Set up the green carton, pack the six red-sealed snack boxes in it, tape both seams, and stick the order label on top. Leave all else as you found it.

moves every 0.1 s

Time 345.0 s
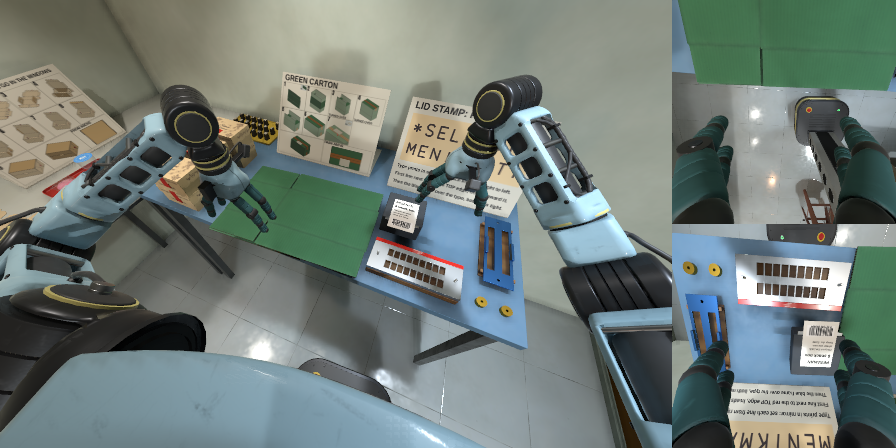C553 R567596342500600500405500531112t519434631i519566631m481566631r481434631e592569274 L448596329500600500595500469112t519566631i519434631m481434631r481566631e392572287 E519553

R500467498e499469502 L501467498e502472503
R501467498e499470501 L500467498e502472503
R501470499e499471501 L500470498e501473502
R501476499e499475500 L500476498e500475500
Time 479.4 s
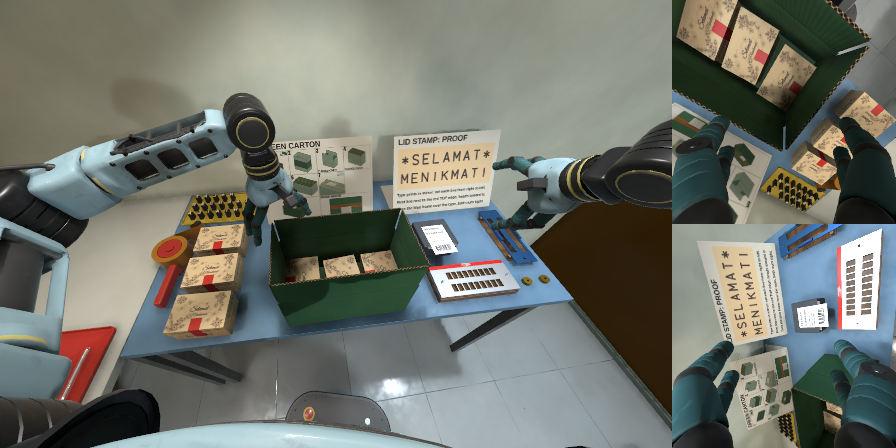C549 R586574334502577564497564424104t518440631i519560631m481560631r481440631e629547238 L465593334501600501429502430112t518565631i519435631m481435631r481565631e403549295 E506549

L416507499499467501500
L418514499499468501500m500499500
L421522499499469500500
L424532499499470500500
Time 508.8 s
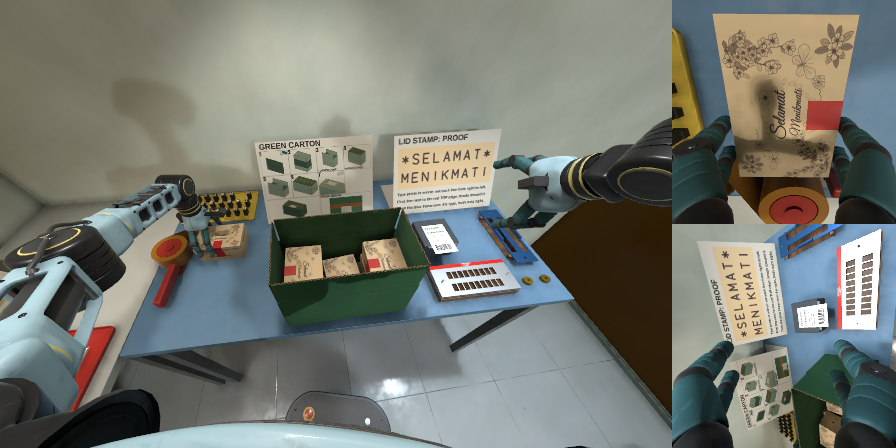C549 R586573334502577564497564423104t518440631i519560631m481560631r481440631e629547238 L394650364500600500514500401106t518561631i519439631m481439631r481561631e403572291 E506549

Lt500498500i500504501m500504501r500496501
Lt500491502i500515503m500515503r500485503
L500499498t500498500i500505501m500504501r500495501
Lt500492502i500513502m500513502r500486502
Lt500486502i500523502m500523502r500476502
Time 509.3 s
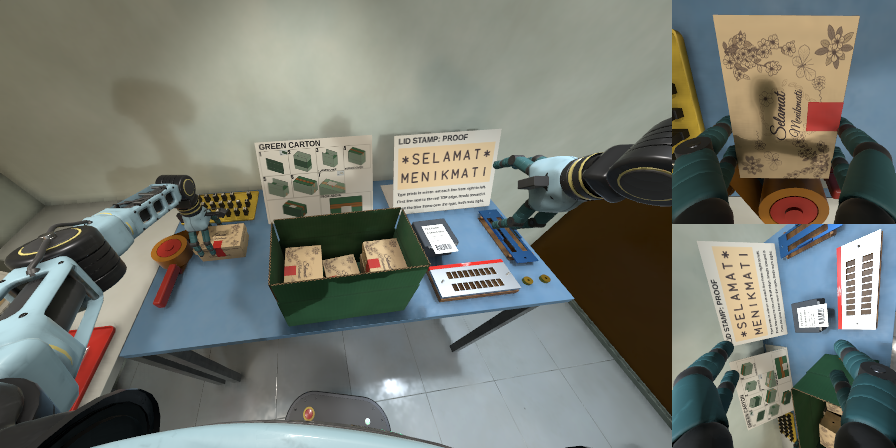C549 R586573334502577564497564423104t518440631i519560631m481560631r481440631e629547238 L394650364500600500514500401097t518557632i519444632m481444632r481557632e403572291 E506549

Lt500480502i500532501m500532501r500468501
Lt500480502i500532501m500532501r500468501
Li500532500r500468501
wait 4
L499499498
hold
hold
L500486498e495490499
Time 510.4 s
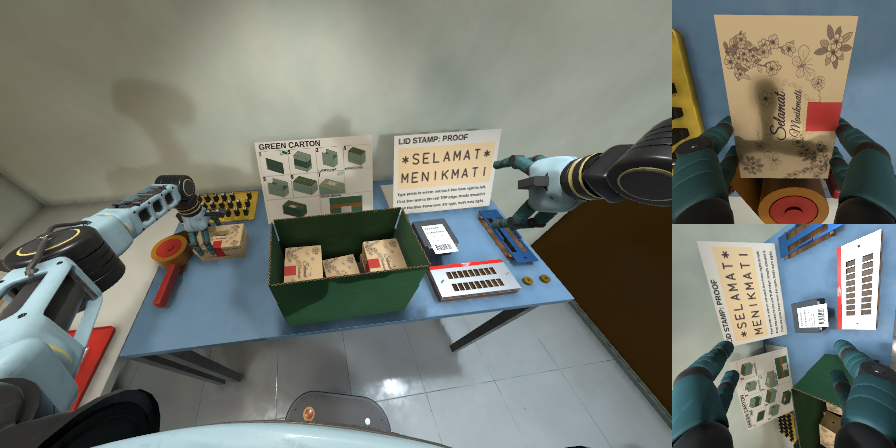C549 R586573334502577564497564423104t518440631i519560631m481560631r481440631e629547238 L394650364499600500514500401093t518555632i519446632m481446633r481555632e403572291 E506549

L501470497
L504448497500501500500
L508433495500503500500
L511422495500504499500
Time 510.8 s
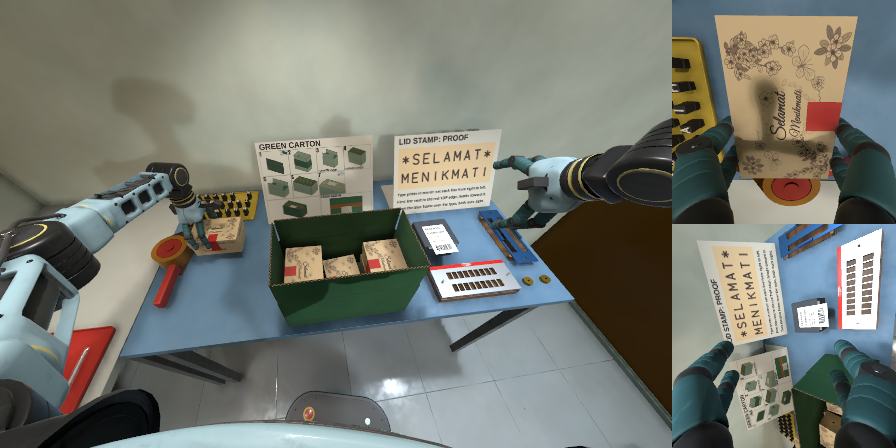C549 R586573334502577564498564423104t518440631i519560631m481560631r481440631e629547238 L395638363499600500513500401093t518555632i519446632m481446633r481555632e398565288 E506549

L514418494500505499500
L519420492500509499500
L526424490500513499500
L536431486499519500500e496478498
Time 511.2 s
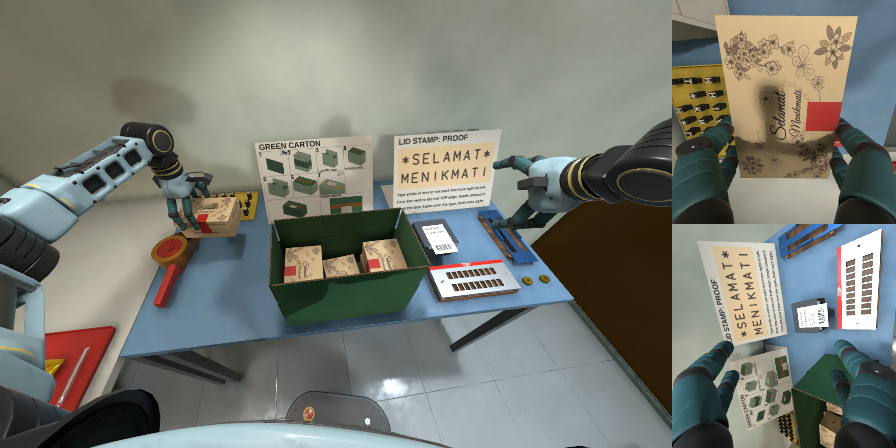C549 R586573334502577564497564423104t518440631i519560631m481560631r481440631e629547238 L401612362499600501504501400093t518555632i519446632m481446633r481555632e392557285 E506549

L545437483499525500500e499480500
L555445479499531500500e501483504
L563450477499536499500e505487505
L568455475499539499500e510488511
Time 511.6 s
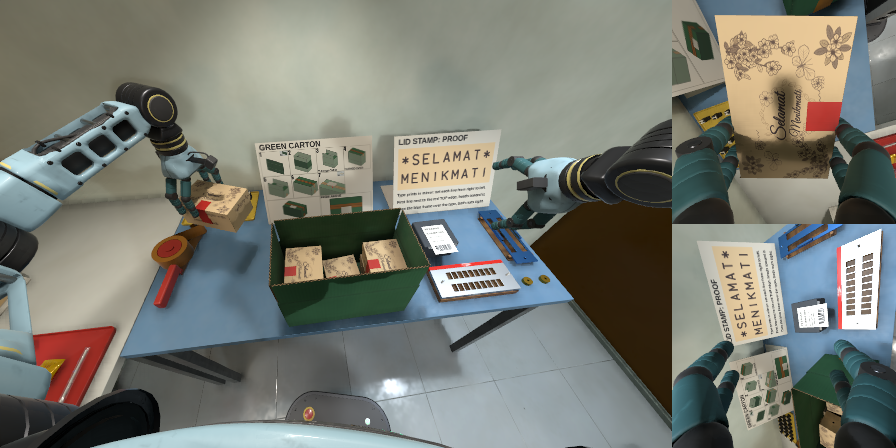C549 R586574334502577564497564423104t518440631i519560631m481560631r481440631e629547238 L417594356499600501473501404093t518555632i519446632m481446633r481555632e392552284 E506549

L570459474499539499500e513488513
L572466473499539499500
L574473472499537499500
L576481472499536499500
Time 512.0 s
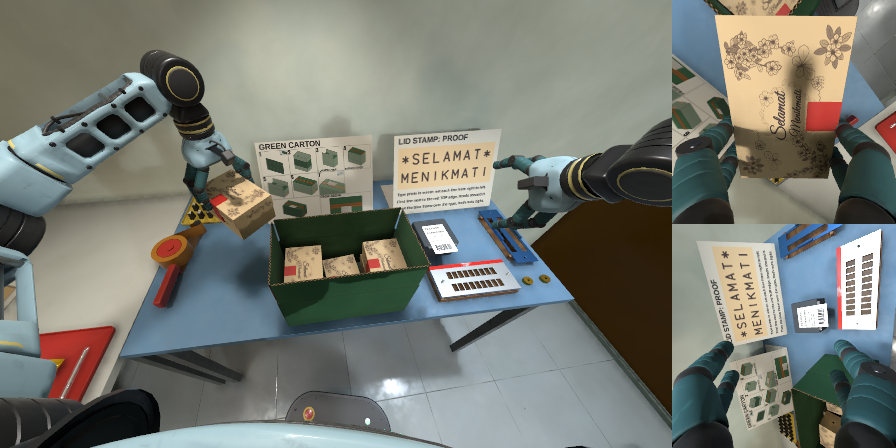C549 R586573334502577564497564423104t518440631i519560631m481560631r481440631e629547238 L440582348499600501434500425093t518555632i519446632m481446633r481555632e396548289 E506549

L578489471499535500500e529491523
L579494471499534500500e532489523
L580497471499533499500e539488525
L579498471499532499500e544491525
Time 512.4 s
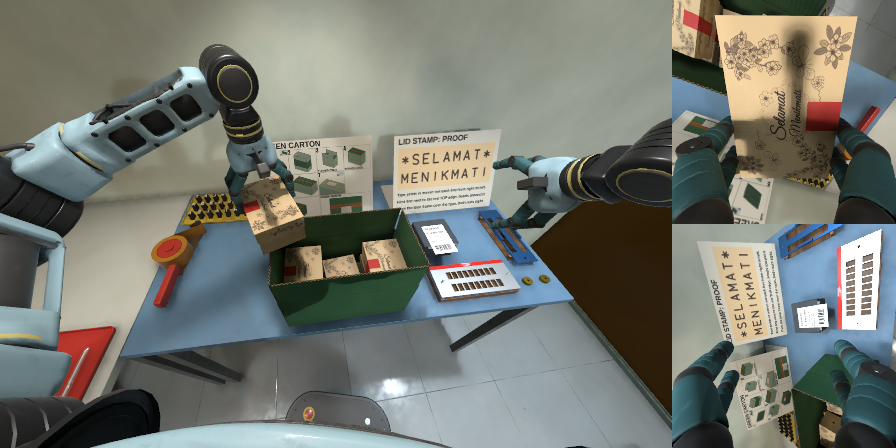C549 R586573334502577564497564423104t518440631i519560631m481560631r481440631e629547238 L465580340498600501411499455093t518555632i519446632m481446633r481555632e406545296 E506549

L578499474499530499500e549493524
L575500480500524499500
L572502488500517499500
L564506495500510499500
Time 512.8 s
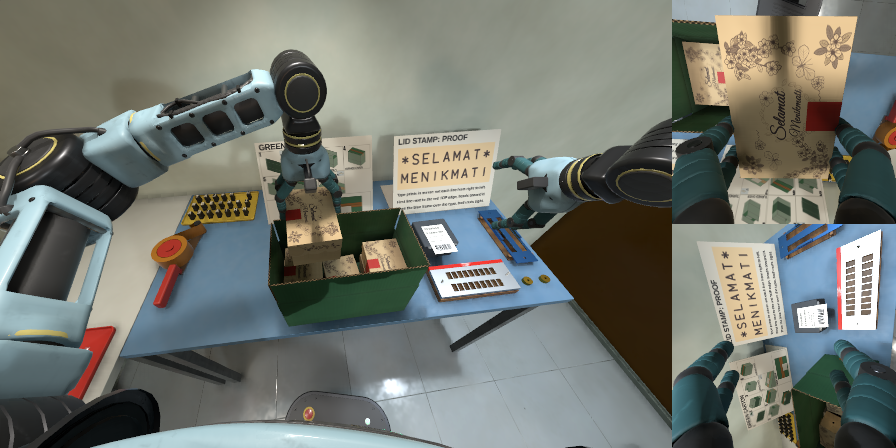C549 R586573334502577564497564423104t518440631i519560631m481560631r481440631e629547238 L490580334498600500402498482093t518555632i519446632m481446633r481555632e422543304 E506549

L554512500
L537522501
L522532501
L509543500
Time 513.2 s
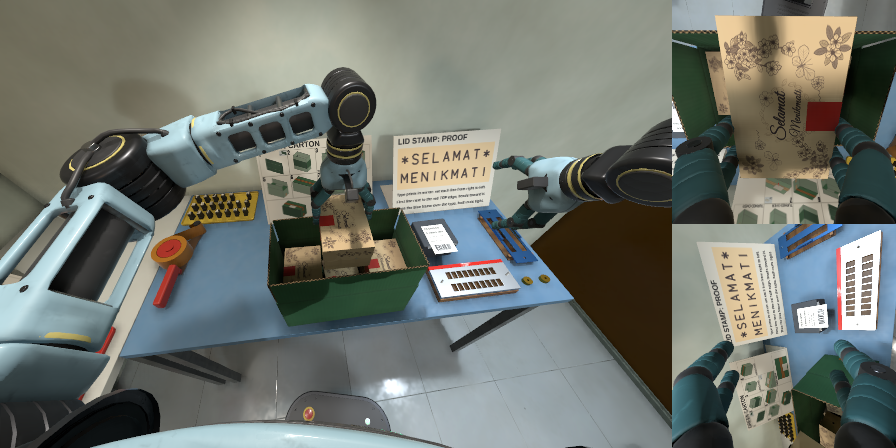C549 R585573334502577564497564423104t518440631i519560631m481560631r481440631e628547238 L504587334498600500401498486093t518555632i519446632m481446633r481555632e434545307 E506549

L502550499e499522501
L500554498e498524500
L499553498e496523499
L499548498
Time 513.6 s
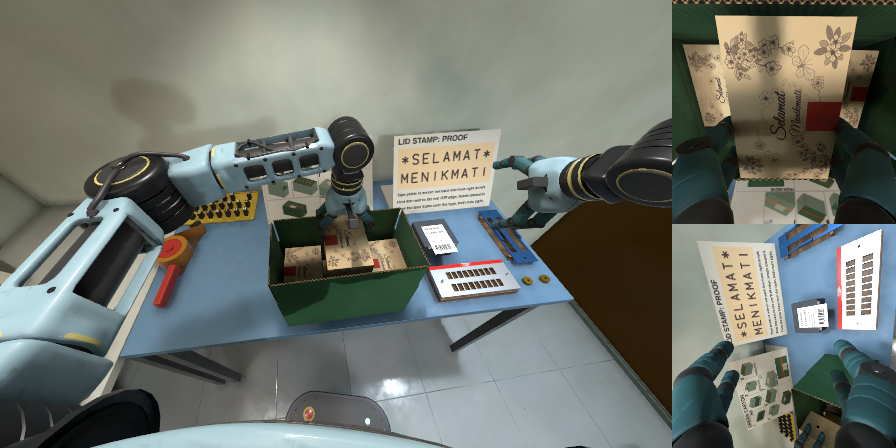C549 R586573334502577564497564423104t518440631i519560631m481560631r481440631e629547238 L505604334499600500401499486093t518555632i519446632m481446633r481555632e434553307 E506549

L499541498
L498535499
L497529499500500499500
L493521498
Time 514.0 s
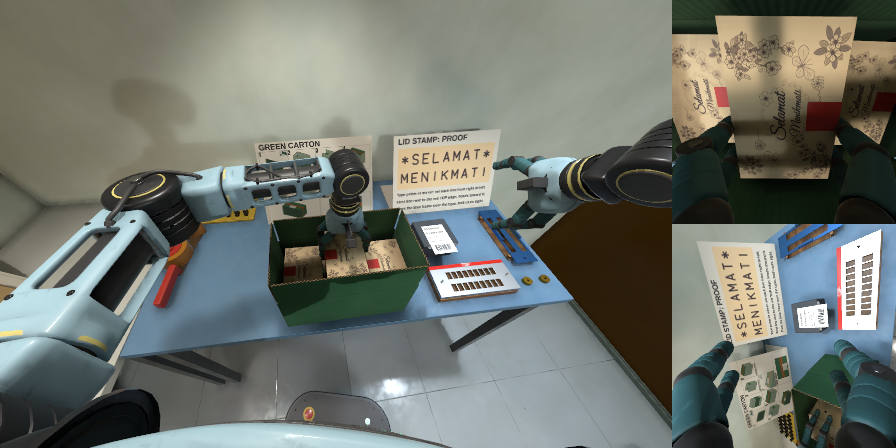C549 R586574334502577564497564423104t518440631i519560631m481560631r481440631e629547238 L505617334499600500401499486093t518555632i519446632m481446633r481555632e434559307 E506549

L489512497500499499500
L485506496500498500500
L484502497500498500500
L487500497499498500500
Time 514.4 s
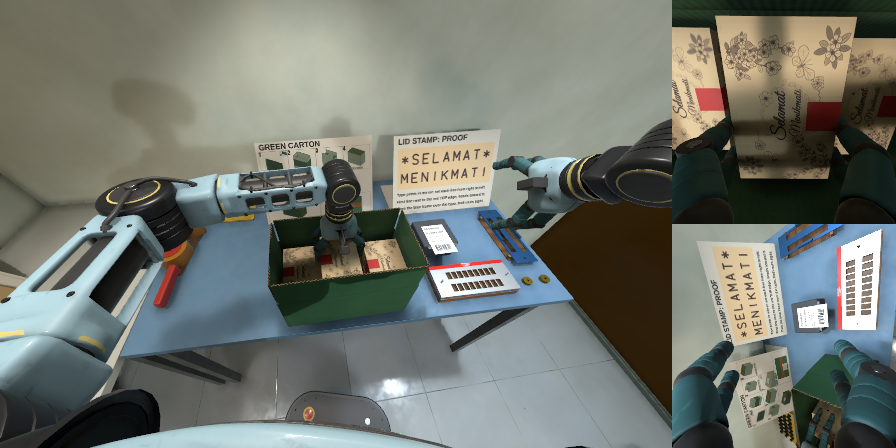C549 R586574334502577564497564423104t518440631i519560631m481560631r481440631e629547238 L501621334500600501401500485093t518555632i519446632m481446633r481555632e430561306 E506549

L493499498
L500499499
L506500500
L510500500
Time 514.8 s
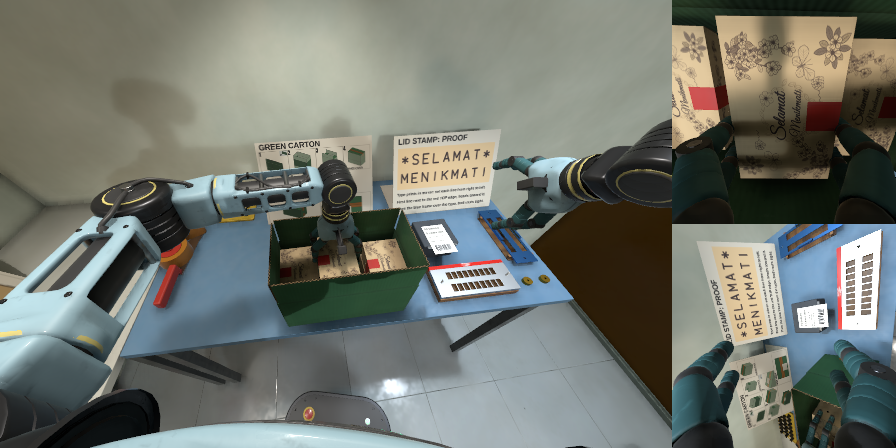C549 R586574334502577564497564423104t518440631i519560631m481560631r481440631e629547238 L501621334500600500401500484093t518555632i519446632m481446633r481555632e429561306 E506549

L511500500
hold
hold
hold
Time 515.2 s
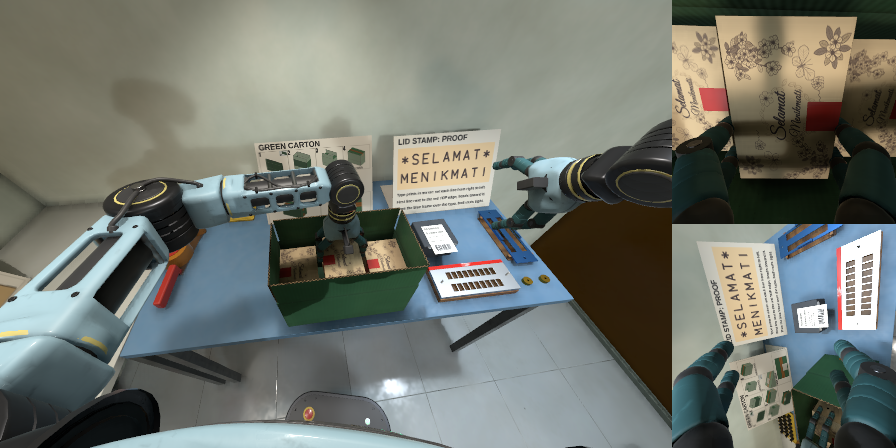C549 R586574334502577564497564423104t518440631i519560631m481560631r481440631e629547238 L504622334499600500401499484093t518555632i519446632m481446633r481555632e432561306 E506549

hold
hold
hold
L499499500
hold
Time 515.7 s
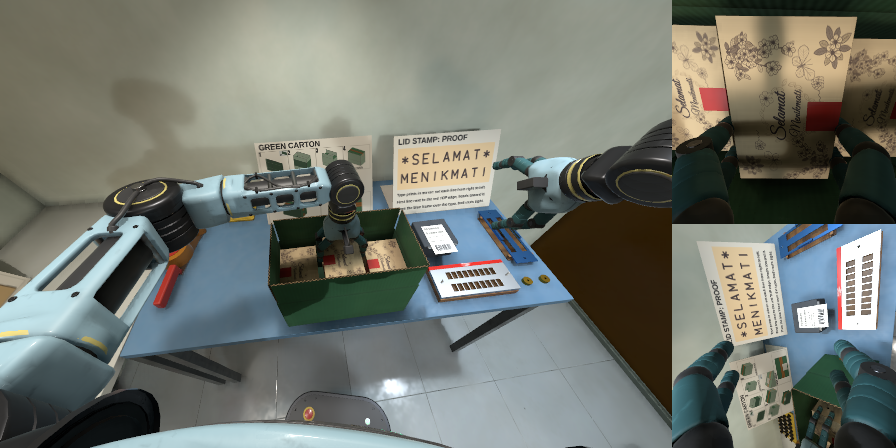C549 R586574334502577564497564423104t518440631i519560631m481560631r481440631e629547238 L504622334500600500401500484093t518555632i519446632m481446633r481555632e432561306 E506549

hold
hold
L499507499
L499516499
L499521499
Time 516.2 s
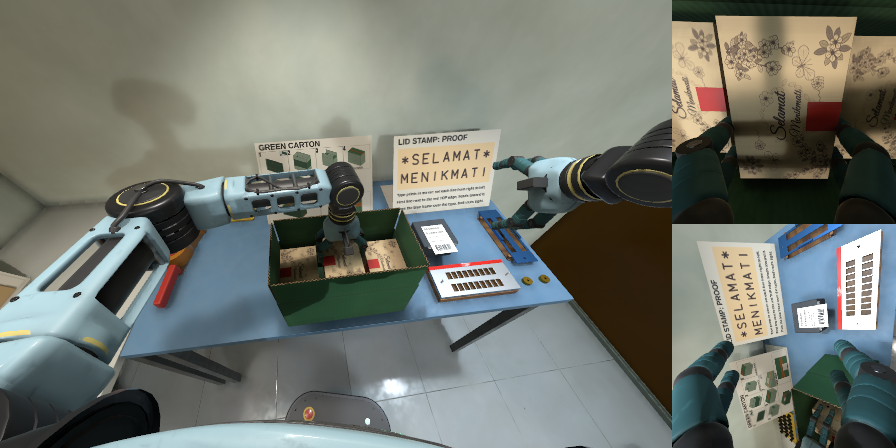C549 R586574334502577564497564423104t518440631i519560631m481560631r481440631e629547238 L504624334499600500401499484093t518555632i519446632m481446633r481555632e433562306 E506549

L499521499
L499519499
L499518499t500487502i500524502m500523502r500476502
L499513499t500496501i500508501m500508501r500492501
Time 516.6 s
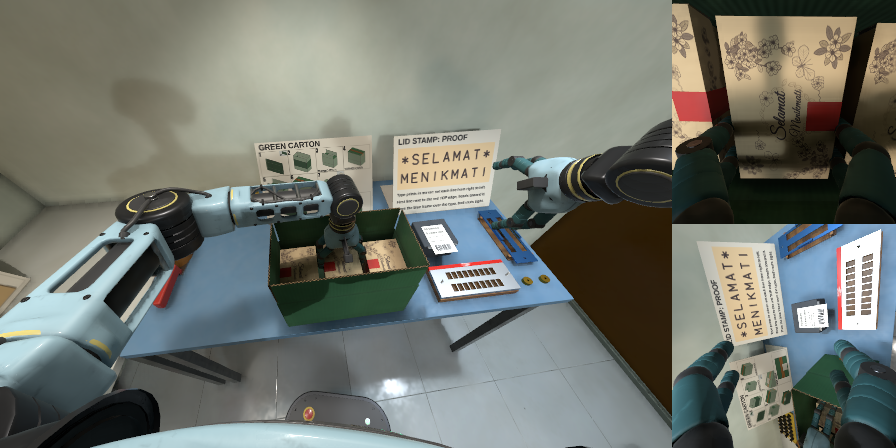C549 R586574334502577564497564423104t518440631i519560631m481560631r481440631e629547238 L504631334500600500401500484093t518555632i519446632m481446633r481555632e433566306 E506549

Lt500501500i500499500m500499500r500501500
Lt500503500i500497500m500497500r500503500
Li500498501m500498501
Lm500499501
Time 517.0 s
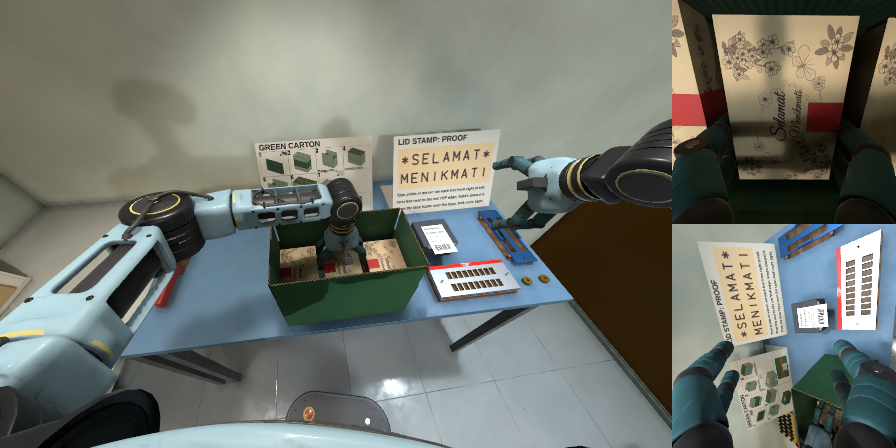C549 R586574334502577564497564424104t518440631i519560631m481560631r481440631e629547238 L504633335500600500401500484100t518558632i519442632m481442632r481558632e434567306 E506549

hold
Lr500500501
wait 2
L498485499t500501501m500502501
L497469499t501504499i500498499m500498499r500503499
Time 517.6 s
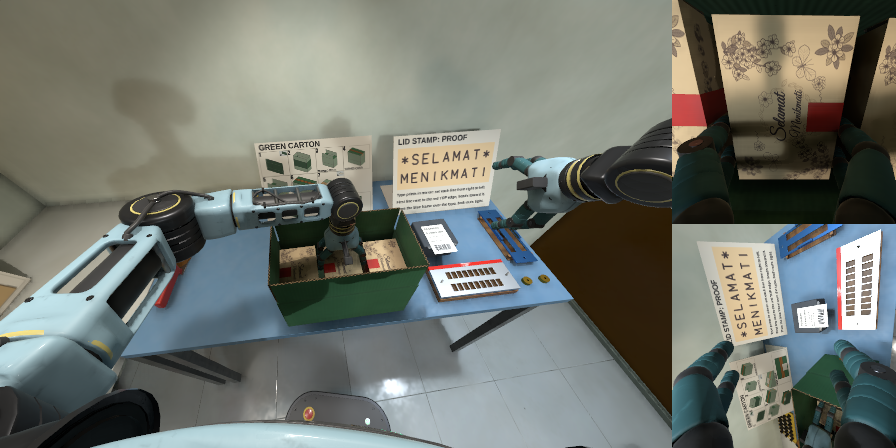C549 R586574334502577564497564423104t518440631i519560631m481560631r481440631e629547238 L504632335499600500401499484101t518558632i519441633m481441633r481559633e434566306 E506549

L495448498i500497498m500498498r500504498
L492437497t500501499i500502500m500501500r500499500
R498499498 L489430497501501501500t500491502i500515503m500514503r500486503
R497499500 L487430498501503502500t500488502i500517503m500517503r500483503e491468501
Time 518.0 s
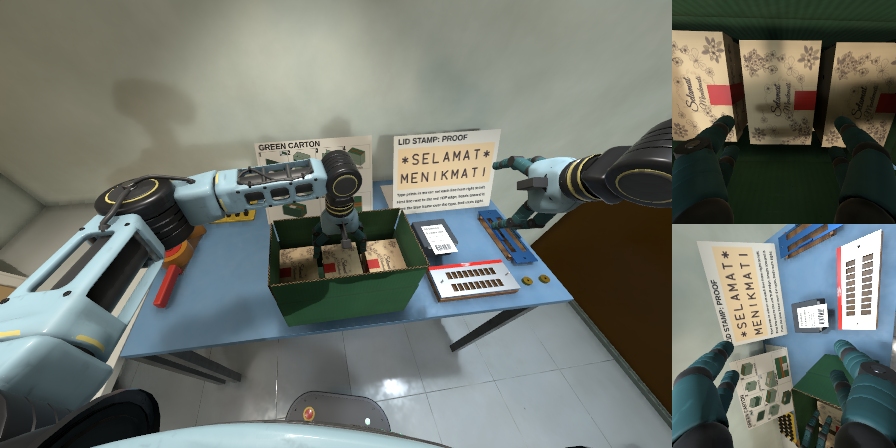C549 R586573334502577564497564424104t518440631i519560631m481560631r481440631e629547238 L502614334500600501401500484100t519559632i519443632m481442633r481558633e430559306 E506549

R494501503500499500500 L483436499502508504500t500502499i500497499m500496499r500504499e492468501
R490502506501498500500 L478445499504513506500t500502499i500499499m500499499r500501499e492468499
R485504509 L471458500506520510500t500508498i500488497m500489497r500511497e488475497
R481505511502497500500 L466470501509527513500e484478495
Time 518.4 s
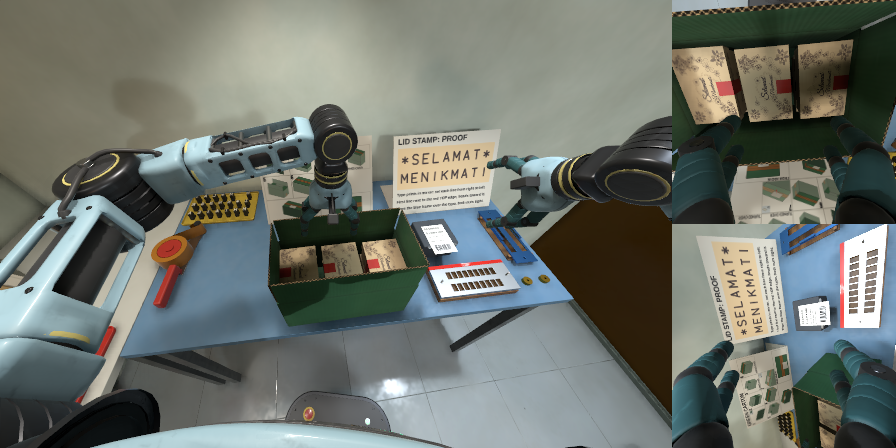C549 R583574336501576565498565424104t518440631i519560631m481560631r481440631e628546241 L496595334495600505400495496095t519557632i519446633m481445633r481555633e426549306 E506549

R477506514502496500500 L460480502511532516500e479483493
R475507515503496500500 L458486503512536518500m500497499e474480490
R475507517503496500500 L456489502513537519500e471478487
R474507517503495500500 L455490502513538519500e465480483
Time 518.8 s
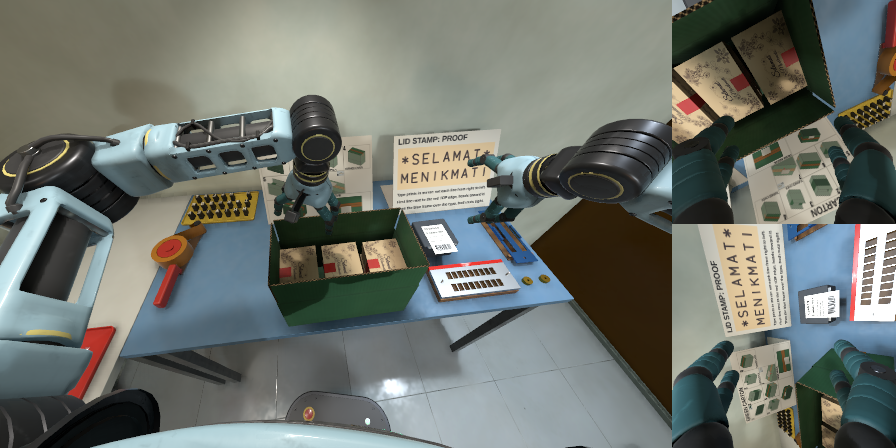C549 R576577341498575566501567425104t518440631i519560631m481560631r481440631e627545247 L483589336482596523408475531104t519560631i519440631m481441632r481559632e419542303 E506549

R474507517503495500500 L454491502513538519500e462486480
R474507517503495500500 L454492502512539519500e458492476
R474507517503496500500 L454492502513538519500
R474508517502496500500 L454492502513538519500
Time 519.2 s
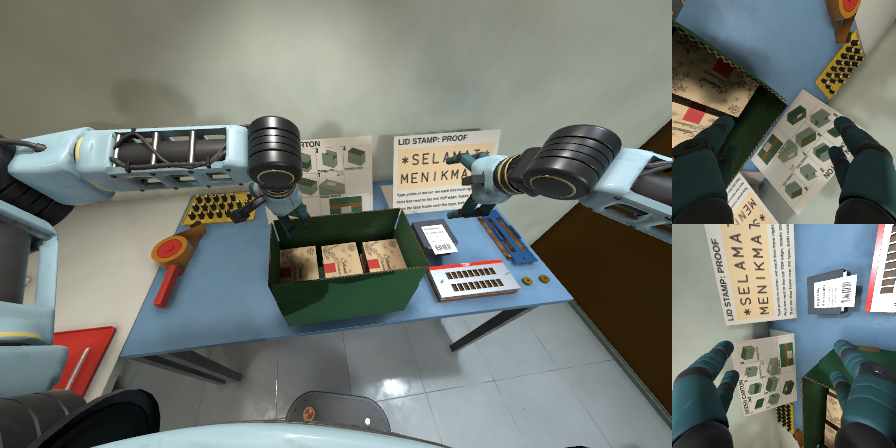C549 R567579348494573568505569427104t518440631i519560631m481560631r481440631e624544255 L468586337478586546437451561104t519560631i519440631m481440631r481560632e405539295 E506549

R474508516502496500500 L455492502513538518500
R475509516503495500500 L457494502513536518500
R479517514506496500500 L463504503514530516500
R484527511508497501500 L472517503514523513500
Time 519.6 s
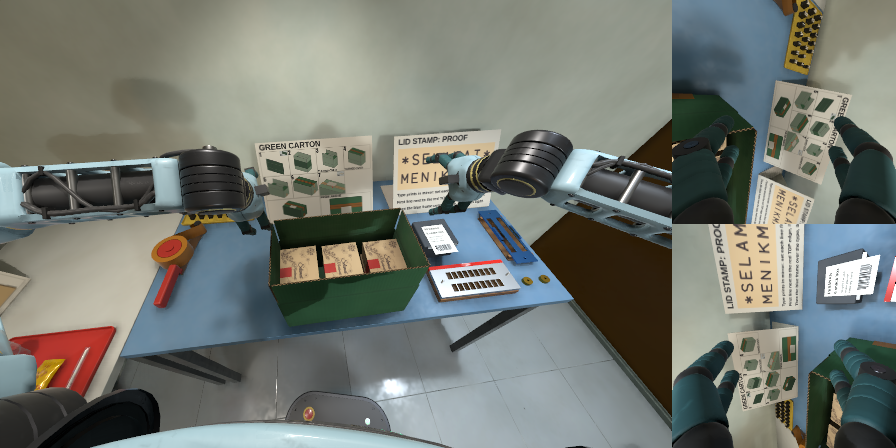C549 R560583353491571570509571430104t518440631i519560631m481560631r481440631e621545263 L454584339486574566477432570104t519560631i519440631m481440631r481560632e389542280 E506549

R486536507510499501500 L488530503513514509500
R484539503510499502500 L504536503512507505500
R473532498508499501500 L525531504508502502500
R461522495505499501500 L540522505505500501500
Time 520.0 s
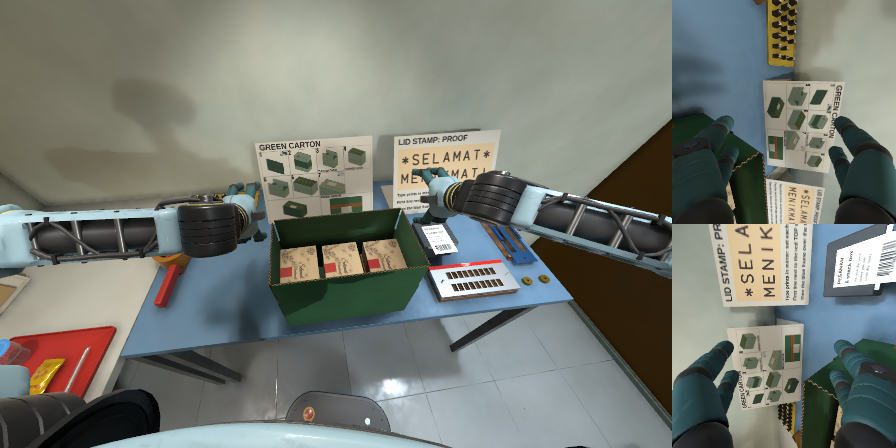C549 R554594356489563577509577437104t518440631i519560631m481560631r481440631e619550266 L453594341489563577491422562104t519560631i519440631m481440631r481560632e386548278 E506549

R453518492 L548519505
R453521493 L547521504
R460527493e476511528 L540527504
R468532495 L532532503m500498499
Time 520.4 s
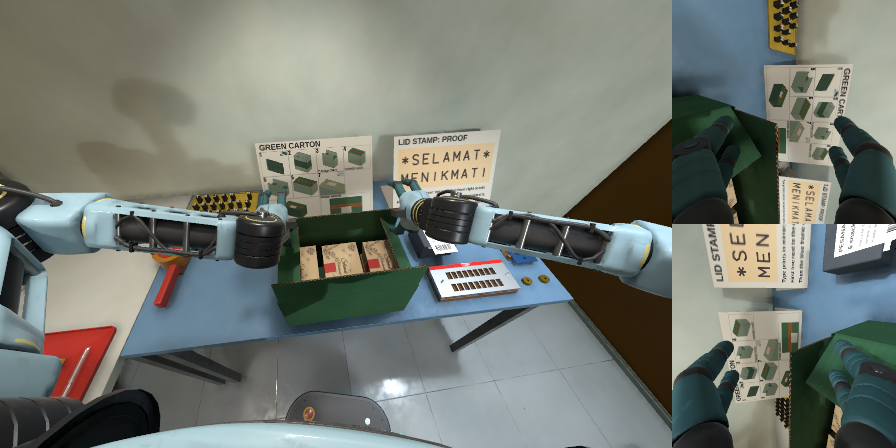C549 R539601354489562578510579439104t518440631i519560631m481560631r481440631e612554276 L467601343487561578492421561104t519560631i519440631m481442632r481560632e400551293 E506549

R478533496 L522533502m500497499
R486532495499500501500 L514531499499500498500
R494524489492501500500 L508524490492500498500m500495499
R500517480484501499500 L505516480483500497500m500494499
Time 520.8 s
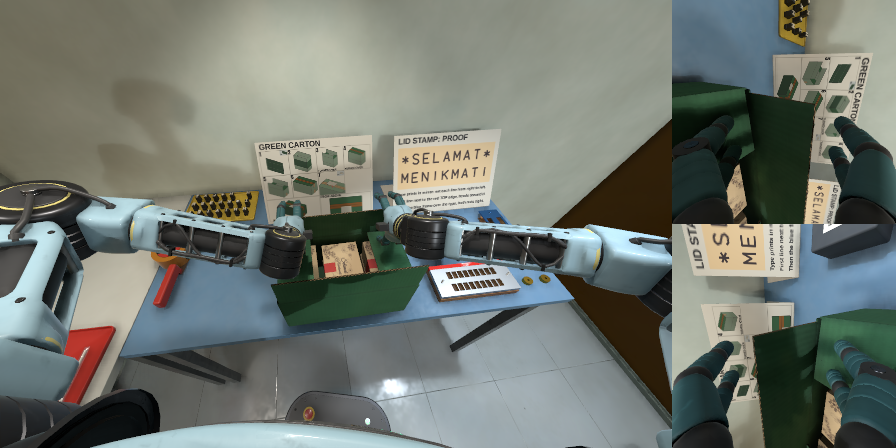C549 R533611352489563577509577437103t518440631i519558631m481556632r481440631e608557279 L473611343488563577491422562102t519560631i519442632m481443632r481560632e406555297 E506549

R503511472478500497500m500505499 L504511472478500496500m500493498
R504509469476500497500i500505499m500506499 L504509469476500496500i500495499
R504508467478500497500i500508499m500507499 L504508468479500497500i500492498m500494498
R505508468480500498500i500509498 L504507468481500497500i500491497e499496499
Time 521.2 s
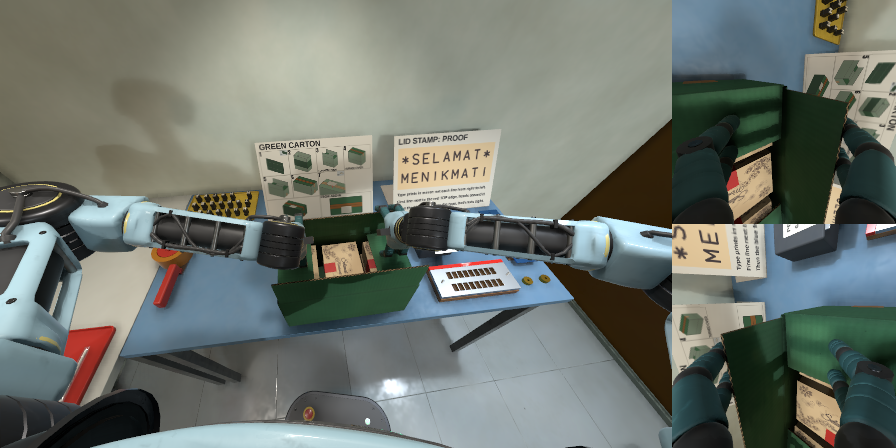C549 R534614343492580560511560421101t518438631i519555632m481559632r481438631e608554280 L475614334491580559488440579100t519562631i519445633m481439631r481562631e405555296 E506549

R505508468481500498500i500509498m500505498 L504506469483500498500t500498500i500490497e500497500
R505507471480500497500t500503501r500503501 L503504472485500498500i500490497
R504503477475500496500i500509497r500504501 L502499479489500499500t500497501i500490497m500499499r500496501
R503499485469500496500t500504501i500509497 L501491487493500499500t500497501i500490497r500496501
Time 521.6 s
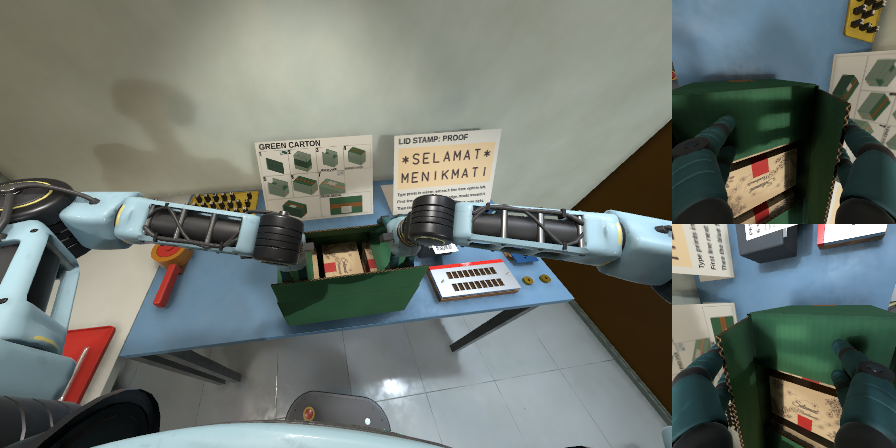C549 R536615333495591541513541410107t518438630i519561631m481562630r481437630e608552280 L476615325493589545487454588105t519561631i519440631m481437630r481562631e405554296 E506549

R502496490465500496500t500504501i500504499r500505501 L501484493495500499500r500496501
R501495492462500496500t500506502i500498501m500501500 L501479497496500499500i500501501m500499500r500498500
R501499492462500496500i500496501m500498501r500509502 L502470499495500499500t499500500i500505502m500502501r500501500
R501504493462500496500t500510503i500496501m500497501r500511503e462503526 L504462500494500500500t500501500e502479501
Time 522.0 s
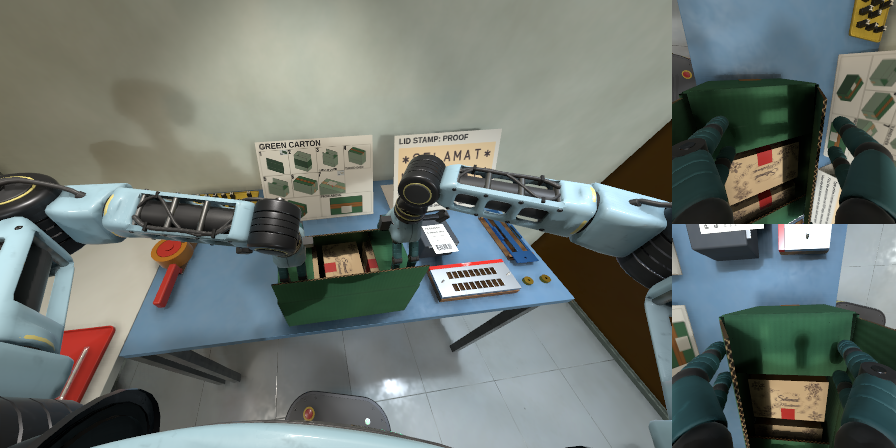C549 R537613331500600504514504401112t518434629i519563630m481563630r481434629e600550286 L477609323494591540487459590107t519559631i519436630m481437630r481559631e404551296 E506549

R501510493463500496500t500512504r500512504 L506450501492500499500i500504501e504473501
R501513494465500496500t500512503r500512503 L508446500491500499500e506473502
R501512495474500497500r500510503 L506458500493500499500e505480501
L504476499
